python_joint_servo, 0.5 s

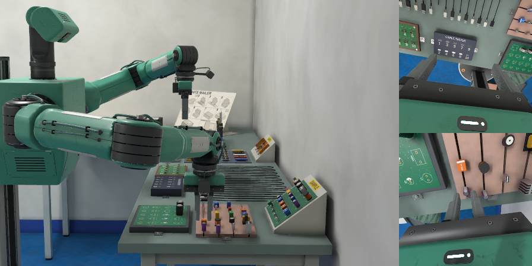R joints 89 42 -98 110 86 -83 -21, 536 -174 56, -1 -1 -100, 100 -2 -1, 21. L joints 113 58 -90 116 -70 103 -121, 482 280 292, 0 0 -100, 0 -100 0, 110. Torso joints 567. Camera 486 -1586 503, 3 99 -15, 100 -2 1
right.servo_j([1.556, 0.738, -1.715, 1.921, 1.509, -1.440, -0.359])
right.gripper.move(0.021)
left.servo_j([1.969, 1.021, -1.562, 2.019, -1.228, 1.789, -2.104])
left.gripper.move(0.110)
torso.move(0.567)

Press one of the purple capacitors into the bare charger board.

right.servo_j([1.542, 0.735, -1.722, 1.916, 1.492, -1.429, -0.358])
